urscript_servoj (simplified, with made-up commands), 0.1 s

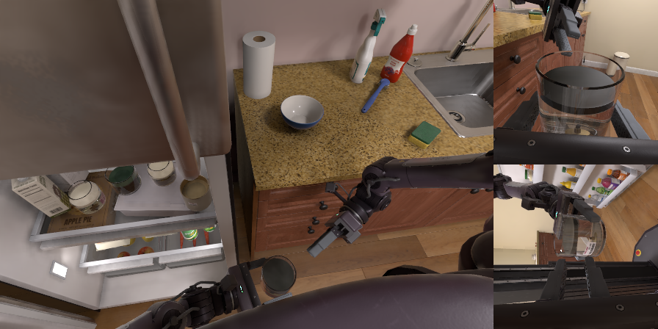R joints 53 68 -106 82 -48 65 65, 269 -255 228, -29 91 -30, 32 -20 -92, 24. L joints 20 27 -87 85 -6 20 18, 249 -157 178, 2 -98 -21, -100 -2 0, 82. Torso joints 895. Camera 124 -28 877, 56 -20 -80, -34 -94 0
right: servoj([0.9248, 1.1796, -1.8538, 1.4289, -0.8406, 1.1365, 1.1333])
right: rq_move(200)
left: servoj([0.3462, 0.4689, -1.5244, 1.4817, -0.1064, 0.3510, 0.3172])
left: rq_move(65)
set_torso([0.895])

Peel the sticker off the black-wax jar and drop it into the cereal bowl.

right: servoj([0.7551, 1.1494, -1.7608, 1.3492, -0.7267, 1.2383, 1.2368])
left: servoj([0.3455, 0.4696, -1.5240, 1.4830, -0.1054, 0.3525, 0.3169])
left: rq_move(88)
